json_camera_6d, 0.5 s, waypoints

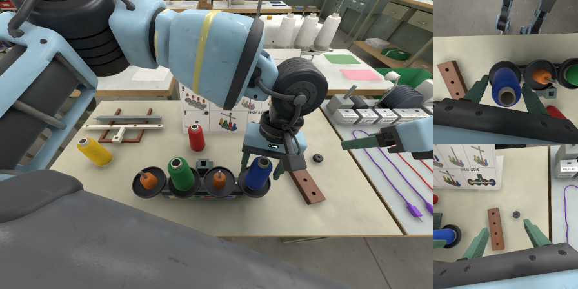R 344 -8 340, -14 14 98, 96 -21 16, 74. L 108 65 362, -4 73 68, -97 -20 15, 70. Base. Head 17 53. Camera 1220, 0 -60 -80
{"right": {"position": [0.344, -0.008, 0.340], "rotation": [-0.232, -0.967, 0.104, 0.963, -0.214, 0.163], "gripper": 0.074}, "left": {"position": [0.108, 0.065, 0.362], "rotation": [-0.250, 0.656, -0.713, -0.967, -0.203, 0.152], "gripper": 0.070}, "base": [0.000, 0.000, 0.000], "head": [0.295, 0.927]}

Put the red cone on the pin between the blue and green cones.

{"right": {"position": [0.249, -0.027, 0.361], "rotation": [-0.470, -0.880, 0.075, 0.846, -0.424, 0.324], "gripper": 0.074}, "left": {"position": [0.075, 0.010, 0.286], "rotation": [0.194, 0.626, -0.756, -0.980, 0.160, -0.119], "gripper": 0.070}, "base": [0.000, 0.000, 0.000], "head": [0.295, 0.927]}
